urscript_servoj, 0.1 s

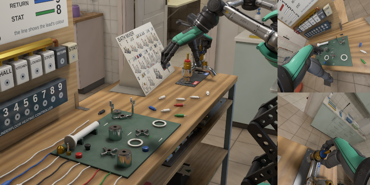R joints 110 31 -115 89 86 -107 153, 504 -220 112, 0 -1 -100, -17 -99 1, 26, tips 9 27 124, 24 68 125, 6 68 124, -10 43 56, -22 42 51. L joints 100 122 -68 130 83 -81 36, 312 494 273, 1 0 -100, -88 -47 -1, 96, tips 15 12 123, 21 -106 124, 4 -106 125, -13 -107 122, -28 -104 102. Torso joints 272. Base. Camera -166 1637 648, 46 -81 -36, -87 -49 0
servoj([1.9189, 0.5438, -2.0100, 1.5616, 1.5049, -1.8665, 2.6740]) # right
rq_move(185) # right
set_thumb([0.009, 0.027, 0.124]) # right
set_index([0.024, 0.068, 0.125]) # right
set_middle([0.006, 0.068, 0.124]) # right
set_ring([-0.010, 0.043, 0.056]) # right
set_little([-0.022, 0.042, 0.051]) # right
servoj([1.7519, 2.1210, -1.1944, 2.2635, 1.4406, -1.4143, 0.6357]) # left
rq_move(0) # left
set_thumb([0.015, 0.012, 0.123]) # left
set_index([0.021, -0.106, 0.124]) # left
set_middle([0.004, -0.106, 0.125]) # left
set_ring([-0.013, -0.107, 0.122]) # left
set_little([-0.028, -0.104, 0.102]) # left
set_torso([0.272])
set_base([0.000, 0.000, 0.0000])

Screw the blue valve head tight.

servoj([1.9251, 0.5521, -2.0125, 1.5836, 1.4845, -1.8559, 2.6438]) # right
rq_move(178) # right
set_thumb([0.010, 0.026, 0.124]) # right
set_index([0.024, 0.070, 0.125]) # right
set_middle([0.006, 0.070, 0.124]) # right
set_base([0.000, 0.000, -0.0001])
